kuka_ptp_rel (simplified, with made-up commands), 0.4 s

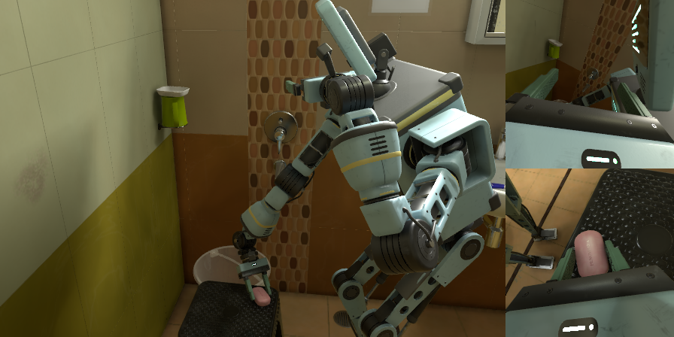R joints 77 -12 123 34 117 69 -155, 435 -130 452, -13 68 -72, 98 19 0, 55. L joints 97 43 -17 122 -56 61 -2, 368 111 1272, -2 -100 -7, -99 1 11, 110. Torso joints 365. Camera 749 1060 1480, -22 -89 -39, -97 24 -1

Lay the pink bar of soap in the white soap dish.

R: PTP_REL {A1 6.22, A2 -0.79, A3 0.40, A4 9.73, A5 1.02, A6 5.37, A7 -1.58}
R: GRIP(52.4)
